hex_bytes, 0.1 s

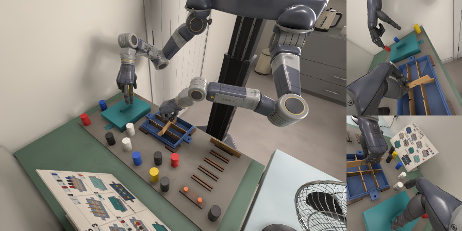R -187 485 645, 0 100 1, -5 1 -100, 96, tips 15 -12 123, 23 106 124, 6 106 125, -10 40 66, -21 39 59. L -6 549 541, 0 100 0, 94 0 -33, 0, tips 15 -38 124, 24 -49 125, 6 -52 125, -10 -42 56, -22 -42 51. Base. Camera 656, 1 70 72, 100 -2 0

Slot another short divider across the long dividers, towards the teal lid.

7FD7FD80180080080000080080080080080080080080080080080080080080080083E6FC8097FF800924FFF800800800800800800800800800800800800800800800800800800
